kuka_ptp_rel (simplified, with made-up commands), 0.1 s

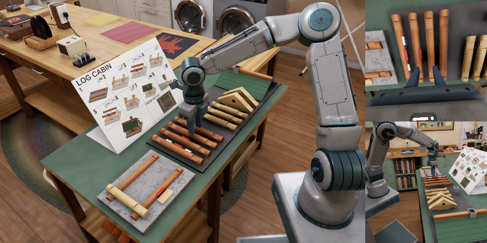R joints -89 -38 -105 110 -42 65 41, 423 -264 90, 0 -1 -100, -63 -77 1, 33. Torso joints 454. Camera 457 456 721, 1 -77 -64, -100 4 -6

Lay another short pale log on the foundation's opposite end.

PTP_REL {A1 3.55, A2 -0.27, A3 0.51, A4 0.24, A5 -0.06, A6 -0.09, A7 -2.73}
